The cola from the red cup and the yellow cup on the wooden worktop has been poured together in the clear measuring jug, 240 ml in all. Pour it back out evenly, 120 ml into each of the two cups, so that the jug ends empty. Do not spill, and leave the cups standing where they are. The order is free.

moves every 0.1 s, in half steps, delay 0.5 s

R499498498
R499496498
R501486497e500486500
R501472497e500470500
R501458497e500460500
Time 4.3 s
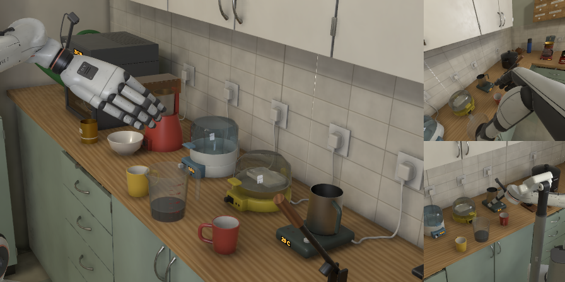C521 R456611590545571553578498437136t521485675i530648677m506649678r482650673l460647646e375585474

R499450496e500458500
R499446498e501458502
R499454498e500460500
R501462497e500460500
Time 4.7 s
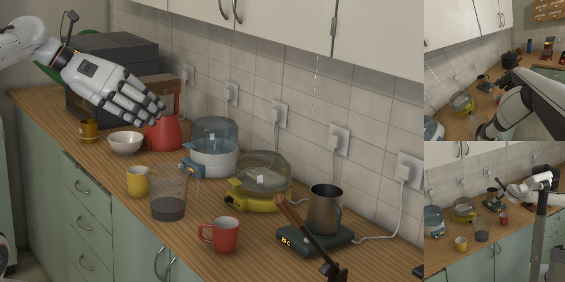C521 R456608590545571553578498437136t521485675i530648677m506649678r482650673l460647646e375582474

R501462497e499460498
R499456498e500458500
R499458498e500458500
R501458497e500458500
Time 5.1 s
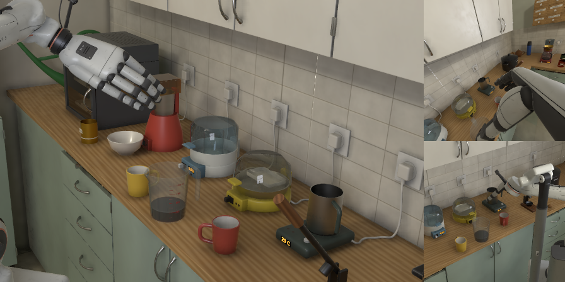C521 R456597590545572553578498437136t521485675i530648677m506649678r482650673l460647646e375573475

R501458497e500458500
R499458498e500458500
R499462498e499458498
R500472496e499460496
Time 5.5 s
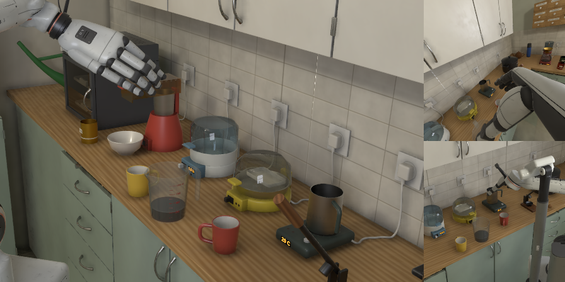C521 R456588590545571553578498437136t521485675i530648677m506649678r482650673l460647646e375564474

R500482496e499476498
hold
R499500498
hold
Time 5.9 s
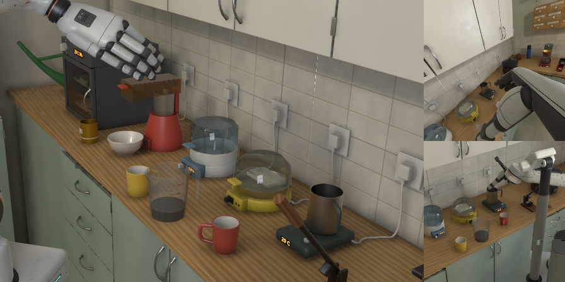C521 R456580590545572553578498437136t521485675i530648677m506649678r482650673l460647646e375555474

hold
Ri500501500
Rt500494498i500508497m500503498r500501500
Rt496482491i500519490m500512492r500509495l500504498
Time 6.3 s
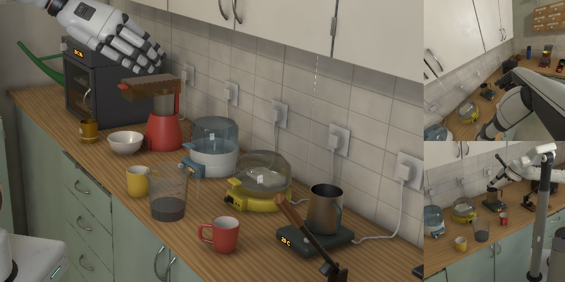C521 R456578590545572553578498437136t521485675i530648677m506649678r482650673l460647646e375552474

Rt501471482i500531477m500525483r500519488l499513491
Rt504471478i500528475m500531475r500528479l497524480
Rt502481483i500518479r500524479l497525477
Ri500508488m500511488
